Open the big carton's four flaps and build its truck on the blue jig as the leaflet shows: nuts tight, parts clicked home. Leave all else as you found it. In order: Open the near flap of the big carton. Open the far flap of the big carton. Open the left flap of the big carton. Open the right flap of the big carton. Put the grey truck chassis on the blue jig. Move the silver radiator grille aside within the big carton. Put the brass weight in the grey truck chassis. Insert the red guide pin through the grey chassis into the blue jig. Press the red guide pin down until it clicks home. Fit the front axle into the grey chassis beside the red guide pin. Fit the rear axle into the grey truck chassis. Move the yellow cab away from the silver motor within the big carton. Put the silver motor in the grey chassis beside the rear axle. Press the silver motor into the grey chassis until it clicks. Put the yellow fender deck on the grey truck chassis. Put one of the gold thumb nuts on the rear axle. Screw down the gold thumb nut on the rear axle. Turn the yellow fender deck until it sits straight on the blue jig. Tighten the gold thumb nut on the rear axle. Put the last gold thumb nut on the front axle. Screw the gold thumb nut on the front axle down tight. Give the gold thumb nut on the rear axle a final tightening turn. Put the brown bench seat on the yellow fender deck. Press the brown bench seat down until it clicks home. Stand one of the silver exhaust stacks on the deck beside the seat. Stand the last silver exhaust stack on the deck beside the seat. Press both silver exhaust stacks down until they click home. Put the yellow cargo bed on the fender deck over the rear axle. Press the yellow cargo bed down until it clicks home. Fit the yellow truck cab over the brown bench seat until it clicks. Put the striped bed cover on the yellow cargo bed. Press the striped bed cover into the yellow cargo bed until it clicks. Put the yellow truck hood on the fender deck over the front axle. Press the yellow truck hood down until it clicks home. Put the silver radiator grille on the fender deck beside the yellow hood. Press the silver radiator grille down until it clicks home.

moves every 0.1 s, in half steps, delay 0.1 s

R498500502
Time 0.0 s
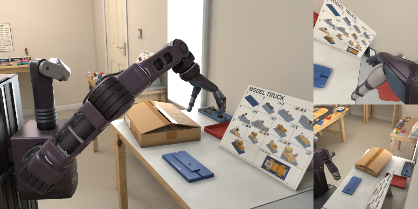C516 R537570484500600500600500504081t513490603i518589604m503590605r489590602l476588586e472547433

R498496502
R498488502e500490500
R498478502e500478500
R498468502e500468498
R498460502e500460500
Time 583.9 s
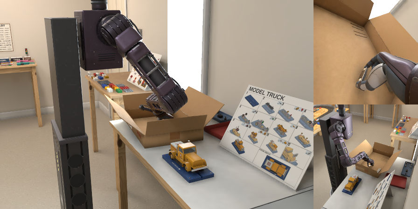C516 R509636609500600500556500583026t513511605i512563606m505537556r492534551l482533546e514573527

R500424500m500501498r500500498e527476493
R502410498500498500500e535468494
R505410485500486500500e541456479
R510416464500470500500r500501499l500501499e547438455
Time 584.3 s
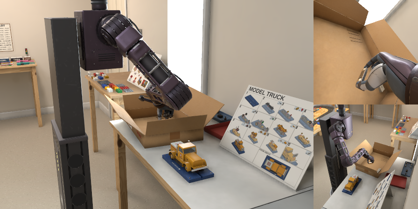C516 R509622609500600500556500583026t513511605i513563606m505538553r492534549l482534544e519569526

R516428442498456500500
R520448429498446500500
R523464423498438500500
R524468419500436502500r499501499l500501499
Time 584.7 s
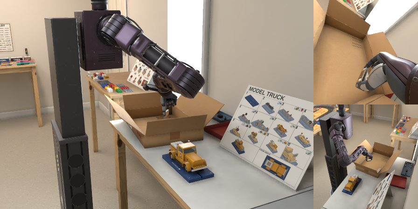C516 R513608598501600500531500595026t513511605i513563606m505538553r492535548l482535543e528554513

R524470419500436502500
R524472417500436502500
R526474416498438500500
R528478420500444500500
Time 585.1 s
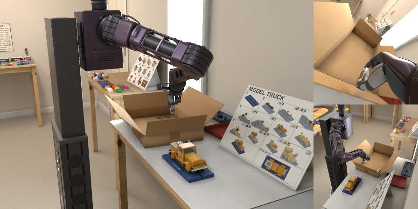C516 R517602581501600500485501599026t513511605i513563606m505538553r491535547l482535543e531532498

R528484418500446500500
R526490408498444502500
R527494398498442502500e468486459
R528502394500444502500e469490463
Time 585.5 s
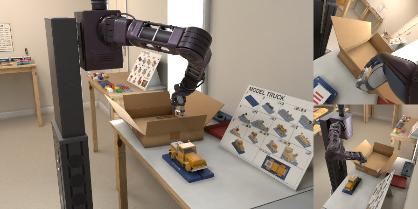C516 R523598563501600500447501585026t513511605i513563606m505538553r491535547l482535543e527521489

R528508392500450500500
R527518388498456500500
R527526388498460500500
R525532388498464500500
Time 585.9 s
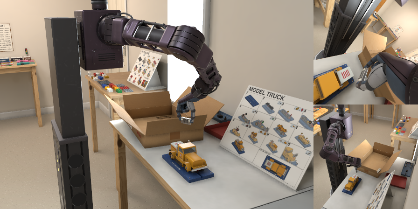C516 R529599541500600501421500561026t513511605i513563606m505538553r491535547l482535543e520520481

R523534390498468500500
R523534390498468500500
R522534397498466498500e502504502
R519532422498456498500
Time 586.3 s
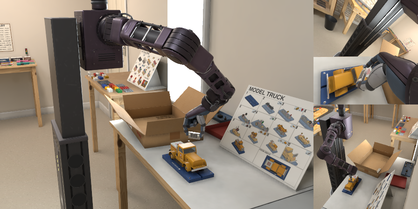C516 R534606518500600501408499540026t513511605i513563606m505538553r491535547l482535543e517522478

R513528449498446498500
R506526475496440499500
R502522489498438498500
R500520498498438500500
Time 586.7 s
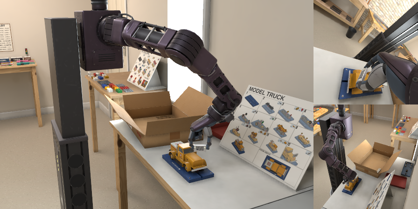C516 R537612506500600501400500505026t513511605i513563606m505538553r491535547l482535543e520523482

R498522500498442500500
R498528502498456498500
R499536504500470498500
R497538505e516516524
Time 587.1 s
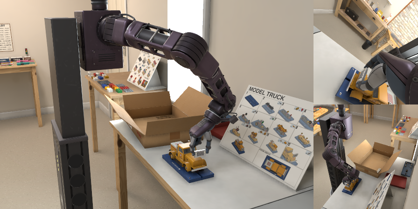C516 R537617505500600500406500466026t513511605i513563606m505538553r491535547l482535543e524526487

R497534507500496500500
R497520507
R497508505
R498500502
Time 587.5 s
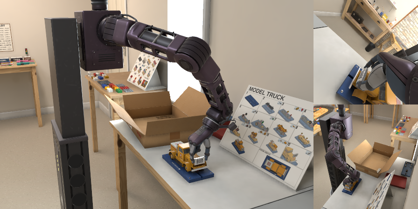C516 R536624506500600500408500460026t513511605i513563606m505538553r491535547l482535543e527529491

hold
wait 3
R498502502502500502500
R499506504504500501500
R498508502504500501500
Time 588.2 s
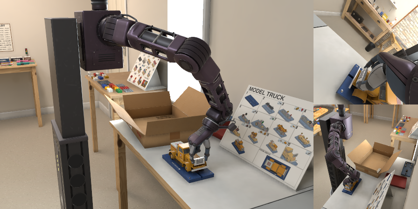C516 R536624506499600501408500460026t513511605i513563606m505538553r491535547l482535543e527529491

R498508500
R498506502
R498504502
hold
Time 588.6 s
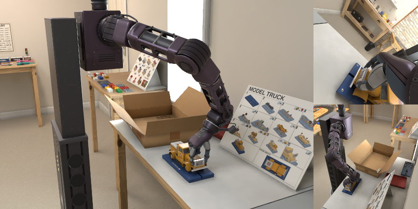C516 R536626507499600503408500460026t513511605i513563606m505538553r491535547l482535543e527530491

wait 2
Rt500507499i500493499
Rt500501500i500499500
Rt500498500i500502500
Rt500496500i500504500
Rt500494500i500509500m500499502r500500501l500500501
Rm500500505r500498503l501498503
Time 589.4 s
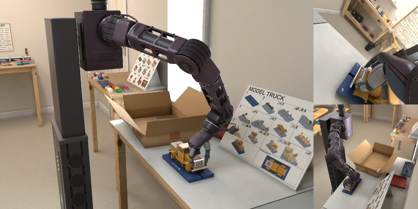C516 R536626507499600503408500460031t513508605i513566606m505538553r491535547l482535543e527531492

Rt500499500i500505500m500500505r500499505l500499503
Rm500500505l501498505
Rt500502500m500500504r500500502l500499503
Rm500499504r500500502
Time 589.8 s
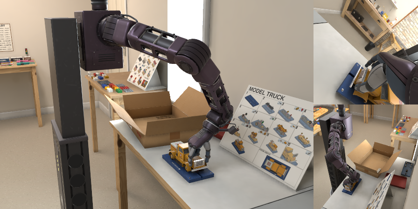C516 R536626507499600503408500460036t513506605i513572606m505537559r491534552l482534547e527531492

Rl500500501
Rr500500502l500500501
R498492502r500500502l500500501
R498482502l500500501
R498476500r500500502
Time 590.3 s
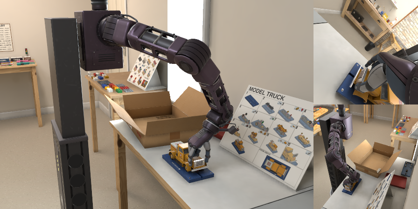C516 R536626507499600503408500460035t513507605i513572606m505536562r491534554l482533549e527530491

R498474500r500500501l501500501
R498480502
R498488502
hold
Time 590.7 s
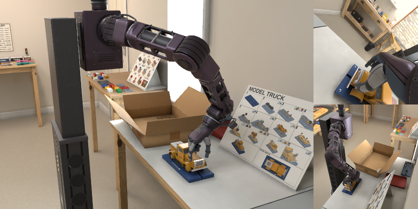C516 R536621507499600503408500460035t513507605i513572606m505536562r491534555l482533550e526528489

hold
hold
hold
R502498502498500498500t500511500i500489500
R502498502495500497500
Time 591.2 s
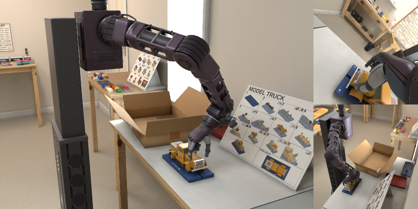C516 R536621507499600503408500460035t513507605i513572606m505536562r491534555l482533550e526528489

R502498502496500499500t500510500i500490500
Rt500510500i500493500
Rt500503500i500494500
Rt500504500i500495500
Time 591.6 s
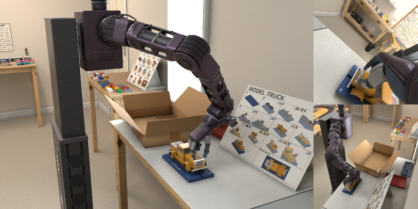C516 R537621507500600500408500460016t513519605i513560606m505536562r491534555l482533550e526528489

Rt499503499i500494499
Rt500511497i501488497m500500498r500500498l500500499
Rt500502500i500499500m500500501r501500500l500500501
Rm500500501r500500501
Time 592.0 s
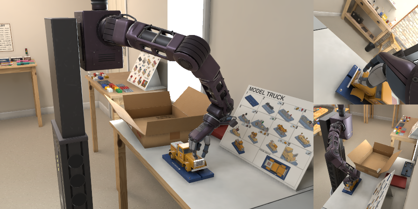C516 R537621507500600500408500460005t513526603i513550604m505536561r491534555l482533549e526528489

Ri499506501r500500501l500500501
R498502502498500498500
R496506503
R496508503500498498500
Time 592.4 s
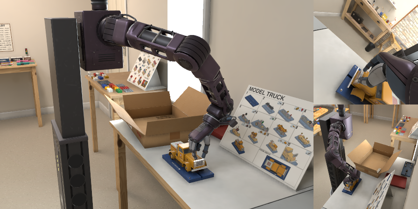C516 R537621507500600500408500460010t513524605i513555605m505536563r492534556l482533550e526528490

R498508500
R498508500
R498508500
R498510502t499500500
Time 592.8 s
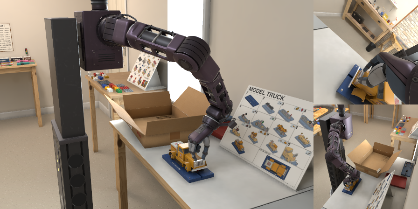C516 R537622507501600500409501459010t513523605i513555605m505536563r492534556l482533550e526528490

R500512502
R500514502i500502501
hold
hold
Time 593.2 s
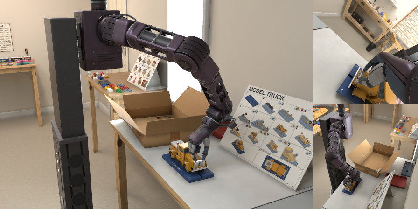C516 R537623506501600499409501460010t514523605i513555605m505536563r492534556l482533550e527529490

R498510502500500502500i499502501
R499506504t498500500
R499498504
R499492504t497500499i499503500
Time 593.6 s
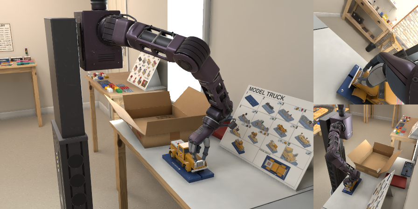C516 R537623506500600499409500460010t513523605i513554605m505536563r492534556l482533550e527529490

R500490502500502500500
R500488502t500500499i500501500
Rt501500500i500499500
hold
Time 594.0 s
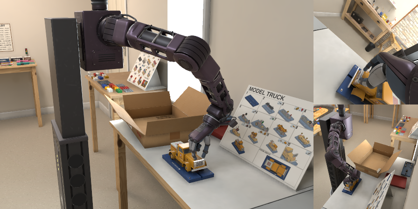C516 R537621507500600500408500460011t511523604i512557606m505536563r492534556l482533550e526528490

R498498502t501500501
hold
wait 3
R498468500500502500500t500489500i500511500
R498438500500506500500t500477500i500523500e485466474
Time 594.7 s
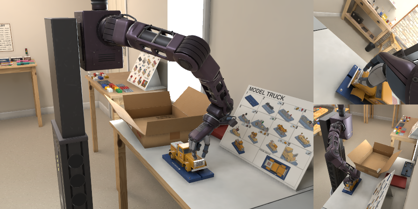C516 R537620507500600500408500460011t512523605i513556606m505536563r492534556l482533550e526528489

R498434502500518500500t500476500i500524500e483460473
R498448502500530500500e484468476
R498462502500538500500i500506499e487478482
R498472500500538502500e485484482
